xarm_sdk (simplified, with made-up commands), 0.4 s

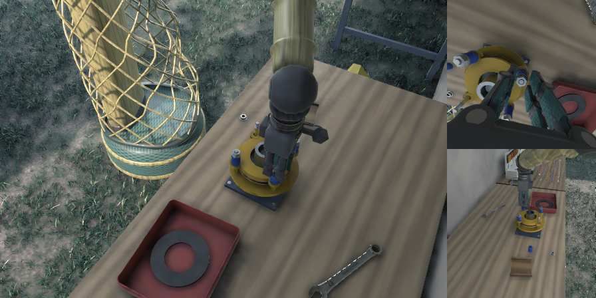R 657 -778 152, 0 1 -100, -32 -95 0, 25. Camera 627 -1288 815, -12 63 -77, 98 18 0
arm.set_servo_cartesian([656.5, -777.8, 152.3, -179.8, 0.4, -18.5])
arm.set_gripper_position(187)

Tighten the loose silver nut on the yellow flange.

arm.set_servo_cartesian([656.6, -778.4, 152.6, -179.5, -0.1, 30.9])
